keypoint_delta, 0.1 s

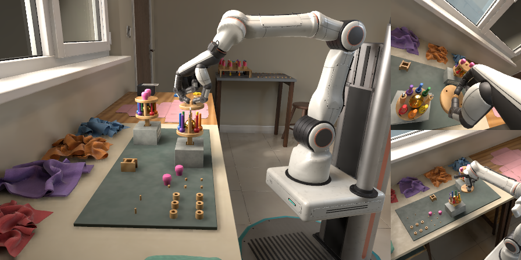R -9 231 1038, 1 100 1, -88 0 48, 0, tips 24 50 154, 26 79 156, 9 64 89, -15 60 80, -31 59 72. Base. Camera 410, 0 30 95, 100 -1 0

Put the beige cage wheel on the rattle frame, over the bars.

R498473479498501501504501492t501507497i501493497m500500500r500500500l501500500 B500500500
